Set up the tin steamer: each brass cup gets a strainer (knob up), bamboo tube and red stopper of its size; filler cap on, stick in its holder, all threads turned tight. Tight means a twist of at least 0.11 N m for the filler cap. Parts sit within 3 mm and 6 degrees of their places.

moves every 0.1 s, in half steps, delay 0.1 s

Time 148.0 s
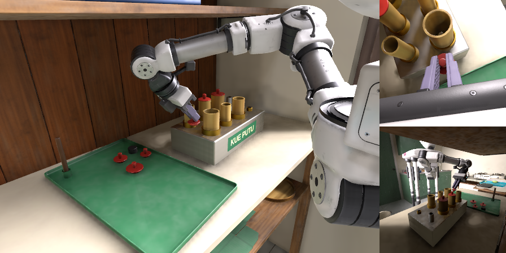C523 R503565420549578540563500423012e563505396

R498484517500464500500e535506501
R498482517500464500500
R498484517500462500500e540512499
R497484514500462500500e543528508
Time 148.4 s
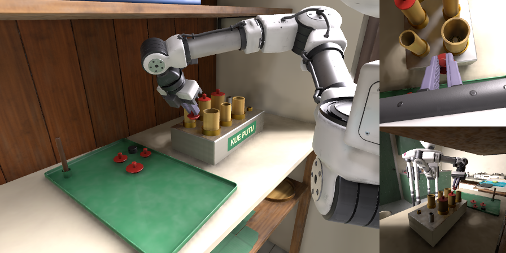C523 R502561424535578552583500444012e571506395

R497484514500462500500e543530508
R497484514500464500500e541514498
R497484514500464500500
R496486516500462500500
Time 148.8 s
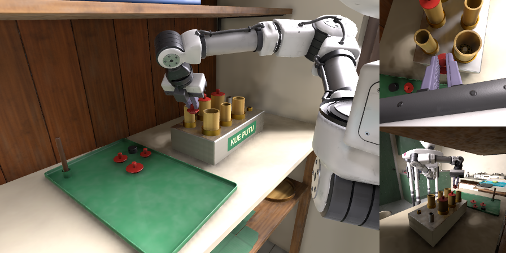C523 R502558427519578560595500469012e580510396

R496486516500462500500
R496488513500462500500e541532500
R496488513500464500500e540548508
R497488514500464500500e538544503
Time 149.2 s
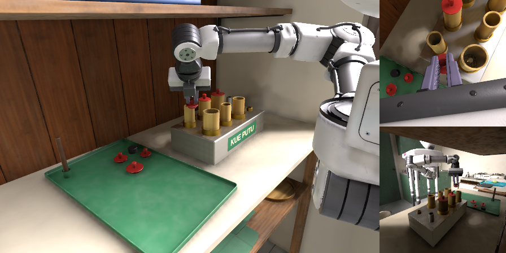C523 R501555430501578563600500498012e589514395

R497490514500462500500
R496490513500462500500
R496492513500462500500
R496494513500462500500
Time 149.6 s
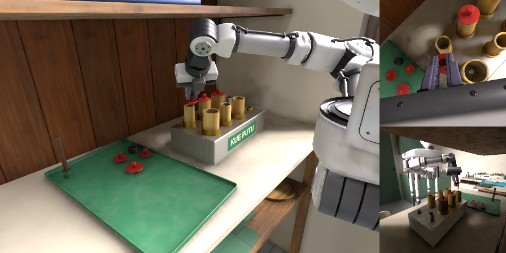C523 R500552433484578561597500526012e598523394

R497496514500464500500
R497498514500464500500
R497502514500464500500e525534494
R497504514500466500500e522530494
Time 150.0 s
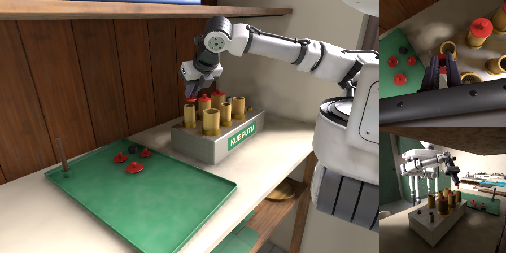C523 R499552436468578554586500551012e604530393

R499510510500474500500
R500516506500482500500
R500512503
hold
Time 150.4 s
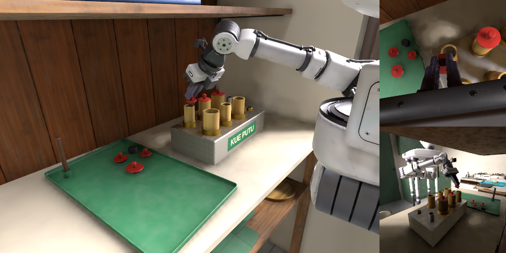C523 R499554438459578548575500566012e607537392

hold
hold
R496502518
R491502533
R491504533
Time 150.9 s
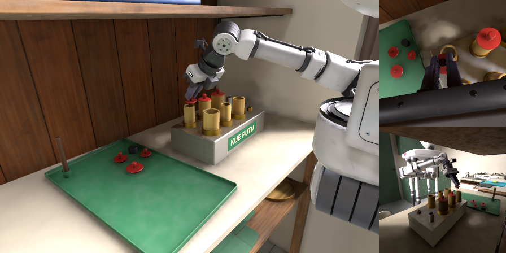C523 R499554440459578548576500566012e607537393

R492504523
R497510511500500500500
R500520503
R500524500
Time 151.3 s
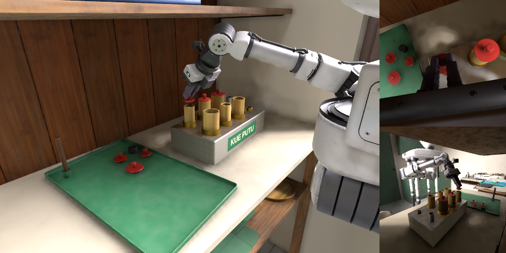C523 R497556445459578547575500566012e605538395

R500526500
R500524500
R500520500e506502497
Re501498499
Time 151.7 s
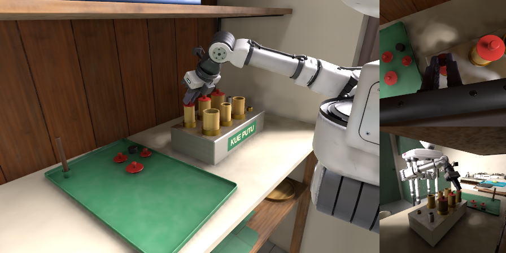C523 R497560445458577548575500566012e605541395

hold
R499510501
R499506501
R500504500
